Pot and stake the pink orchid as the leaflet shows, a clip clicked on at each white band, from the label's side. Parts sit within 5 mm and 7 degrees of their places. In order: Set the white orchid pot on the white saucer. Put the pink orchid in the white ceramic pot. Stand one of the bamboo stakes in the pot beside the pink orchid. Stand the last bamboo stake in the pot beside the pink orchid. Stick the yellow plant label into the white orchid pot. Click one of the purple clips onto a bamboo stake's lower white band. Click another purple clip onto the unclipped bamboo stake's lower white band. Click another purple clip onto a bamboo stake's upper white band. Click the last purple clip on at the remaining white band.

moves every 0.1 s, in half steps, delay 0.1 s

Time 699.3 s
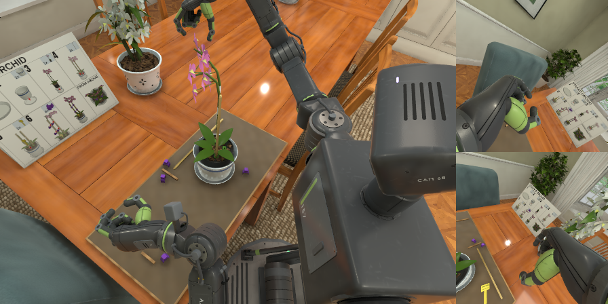C552 R481607441500598478400500501039t515507621i516578611m506543575r490540566l479539560e553615434 L450631315448527581582491556010t518470606i518435608m506457574r490460566l478462559e508670234

R481576493524452500500t501512488i501491499 L574444552482534501500e436414515
R483572493522452500500t501512495i500495500 L580446549477528498500e424380517
R486568490520450500500t501510498i501495500 L583450546473522497500e423354526
R488566488519450503500t500503499i500499499 L587458546473514495500e434346542
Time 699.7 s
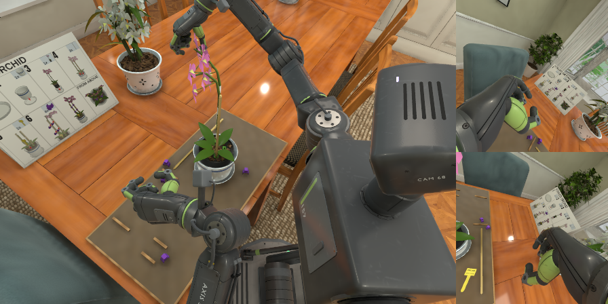C552 R476623441506600496406504466019t517522607i517569608m506543575r490540566l479539560e553618434 L467620327468538587593497536010t518470606i518435608m506457574r490460566l478462559e496655235

R492564487519450503500i501496498m500500498r500500499l500500499 L591464543475510494500e453344555
R498560486519450503500t500501500i500497500m500500499r500500501l500499500 L591468543479506496500e471350564
R499558484517448503500t500503500r500500501 L584474538481502497500e487358565
R501556484515448503500t501504500i500499501m500500501l500500501 L564484529487500498500e499386553
